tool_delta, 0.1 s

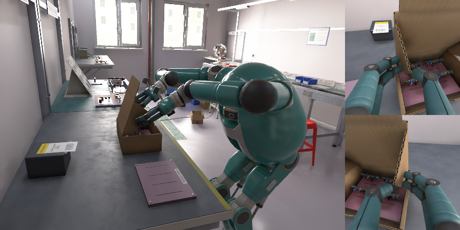R -170 313 1054, -74 52 -43, -51 -1 86, 0, tips 0 -9 146, 12 9 145, -12 5 146. L -113 309 867, -84 53 -6, -6 2 100, 0, tips 0 8 146, 12 -11 146, -12 -6 147. Base. Camera 440, 1 31 95, 100 -4 0

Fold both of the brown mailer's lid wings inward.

R482500504504502495501t500509496i500490497m500494497 L483502502495502506500t500489495i500512496m500508496 B500500500
